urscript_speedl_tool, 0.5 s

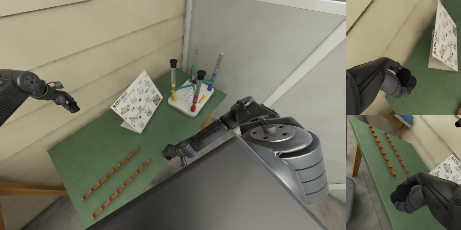R -20 717 192, 0 100 0, -98 0 22, 28, tips 13 19 104, 20 59 105, 5 60 105, -8 36 47, -19 35 43. L -480 434 343, 18 96 -23, 41 -29 -86, 29, tips 13 -19 104, 20 -61 105, 5 -61 105, -9 -36 47, -18 -35 42. Base. Camera 831, 0 82 57, 100 0 0

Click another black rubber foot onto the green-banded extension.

speedl(in_tool([-0.002, 0.000, 0.001, 0.00, 0.00, 0.00]), a=5) # right
rq_move(212) # right
set_thumb([0.000, 0.000, 0.000]) # right
set_index([0.000, 0.000, 0.000]) # right
set_middle([0.000, 0.000, 0.000]) # right
set_ring([0.000, 0.000, 0.000]) # right
set_little([0.000, 0.000, 0.000]) # right
speedl(in_tool([0.002, -0.002, 0.000, 0.00, 0.00, 0.00]), a=5) # left
rq_move(212) # left
set_thumb([0.000, 0.000, 0.000]) # left
set_index([0.000, 0.000, 0.000]) # left
set_middle([0.000, 0.000, 0.000]) # left
set_ring([0.000, 0.000, 0.000]) # left
set_little([0.000, 0.000, 0.000]) # left
set_base([0.081, -0.129, -0.089])
